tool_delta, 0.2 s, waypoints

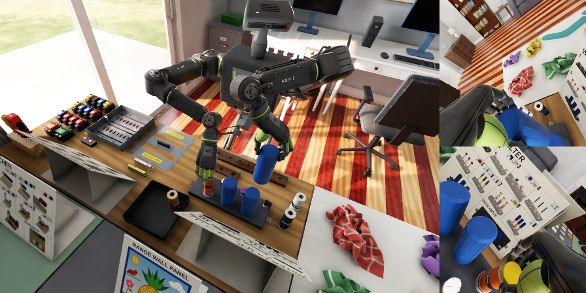R -2 726 538, -1 100 -1, -13 -1 -99, 34, tips 15 20 125, 21 69 126, 4 69 124, -12 63 122, -28 65 109. L 176 490 444, -1 100 0, -97 -1 24, 51, tips 14 -14 124, 22 -79 125, 4 -81 125, -12 -74 121, -27 -76 109. Base. Camera 891, 4 72 69, 100 -5 0

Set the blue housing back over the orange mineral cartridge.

R499499504501501499510t500493500i500509500m500509501r500511500l500509500 L501500500500500500485t502461489i499522496m501514497r500504499l500500500 B500500500
